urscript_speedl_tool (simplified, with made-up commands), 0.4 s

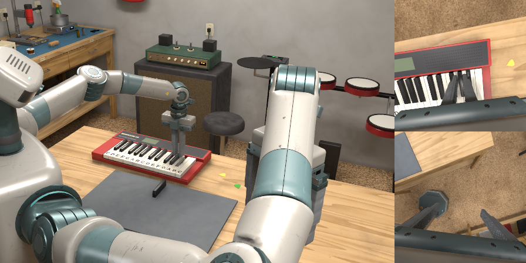R 162 504 673, 0 100 0, 63 0 -78, 128. L -57 857 1562, 0 100 0, 91 0 -42, 16. Base. Camera 1776, 1 44 90, 100 -2 0

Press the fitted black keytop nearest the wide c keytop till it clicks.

right: speedl(in_tool([-0.001, 0.000, 0.000, 0.00, 0.00, 0.00]), a=5)
right: rq_move(0)
left: speedl(in_tool([-0.035, 0.001, -0.009, 0.00, 0.00, 0.00]), a=5)
left: rq_move(222)
set_base([0.000, 0.000, 0.000])
